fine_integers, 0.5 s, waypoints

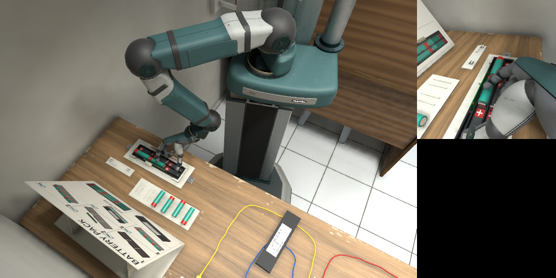R 254 -294 841, 67 -13 -73, -30 -95 -10, 49, tips 15 2 124, 20 89 126, 7 44 74. Base. Camera 756 -7 1832, -54 -14 -83, -22 98 -2
25436,-29352,84116,28644,-5051,11449,4881,1502,246,12407,2004,8880,12606,656,4374,7412,0,0,0

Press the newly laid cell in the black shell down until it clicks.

27386,-28909,85616,29823,-2755,9779,5047,1497,267,12409,879,9347,12448,657,4312,7356,22,-1,6
